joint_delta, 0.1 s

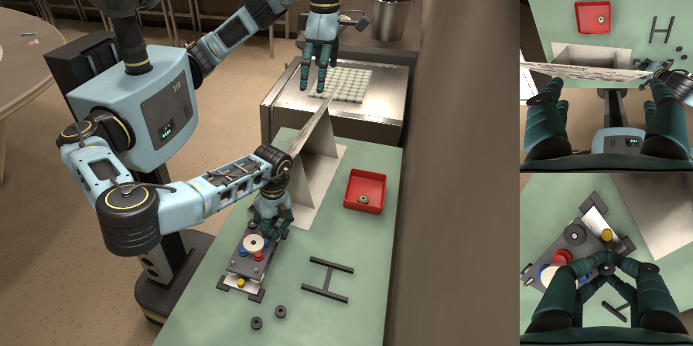R joints 97 37 -104 106 92 -79 17, 447 -113 62, 0 0 -100, 63 78 0, 0, tips 19 -7 130, 19 7 130, -19 7 130, -19 -6 130. L joints 126 14 -91 57 -63 115 -41, 492 88 401, 0 0 -100, 0 -100 0, 112, tips 19 66 131, 19 -66 131, -19 -66 131, -19 66 131. Torso joints 654. Base. Camera 640 -609 729, -30 68 -67, 93 37 -5

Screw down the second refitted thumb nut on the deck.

R492503510502494495199508t500495501i500505501m500505501r500495501 L500500500501500500500500 B500500500
